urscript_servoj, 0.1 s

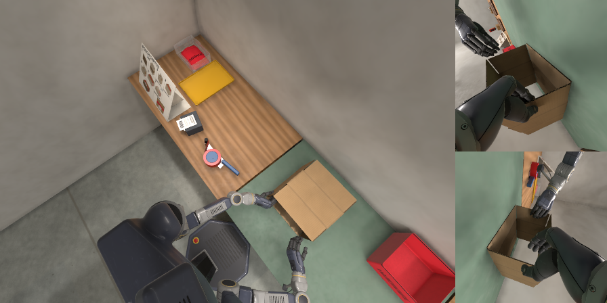R joints 80 -16 -37 92 64 -83 -165, 444 -191 128, 88 8 -47, -2 99 12, 39, tips 15 20 124, 21 74 125, 4 74 125, -12 75 122, -28 77 109. L joints -19 -7 10 85 67 -28 -157, 507 76 101, 93 5 -36, 0 99 13, 0, tips 15 -38 124, 22 -50 125, 3 -50 125, -12 -49 121, -28 -49 109. Torso joints 701. Base. Camera 247 67 1266, 17 29 -94, 79 -61 -4
servoj([1.4014, -0.2734, -0.6509, 1.6134, 1.1178, -1.4532, -2.8807]) # right
rq_move(152) # right
set_thumb([0.015, 0.020, 0.124]) # right
set_index([0.021, 0.074, 0.125]) # right
set_middle([0.004, 0.074, 0.125]) # right
set_ring([-0.012, 0.075, 0.122]) # right
set_little([-0.028, 0.077, 0.109]) # right
servoj([-0.3317, -0.1234, 0.1662, 1.4903, 1.1685, -0.4931, -2.7350]) # left
rq_move(255) # left
set_thumb([0.015, -0.038, 0.124]) # left
set_index([0.022, -0.050, 0.125]) # left
set_middle([0.003, -0.050, 0.125]) # left
set_ring([-0.012, -0.049, 0.121]) # left
set_little([-0.028, -0.049, 0.109]) # left
set_torso([0.701])
set_base([0.000, 0.000, 0.0000])

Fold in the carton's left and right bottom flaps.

servoj([1.3815, -0.1680, -0.7773, 1.4948, 1.1810, -1.3018, -2.8625]) # right
rq_move(162) # right
set_thumb([0.015, 0.022, 0.124]) # right
set_index([0.021, 0.071, 0.125]) # right
set_middle([0.004, 0.071, 0.125]) # right
set_ring([-0.012, 0.072, 0.122]) # right
set_little([-0.028, 0.074, 0.109]) # right
servoj([-0.3319, -0.1213, 0.1659, 1.4861, 1.1697, -0.4934, -2.7343]) # left
set_thumb([0.021, -0.078, 0.100]) # left
set_index([0.018, -0.025, 0.112]) # left
set_middle([0.005, -0.040, 0.119]) # left
set_ring([-0.011, -0.045, 0.119]) # left
set_little([-0.027, -0.048, 0.109]) # left
set_base([0.000, 0.000, -0.0004])
